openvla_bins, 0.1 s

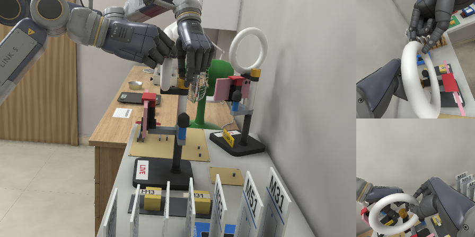R -25 -137 700, 55 29 78, 81 6 -59, 8, tips 15 31 124, 16 62 125, 7 45 63, -10 43 56, -22 42 51. L 15 -93 786, -15 93 33, -38 -36 85, 12, tips 11 -28 124, 16 -65 125, 6 -45 69, -10 -42 61, -22 -41 55. Camera 453, 9 -93 -35

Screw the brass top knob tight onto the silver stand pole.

128 128 128 128 128 128 0 128 128 128 128 128 128 128 128 128 128 128 128 128 128 128 128 128 128 128 128 128 0 128 127 128 128 128 128 128 128 128 128 128 128 128 128 128
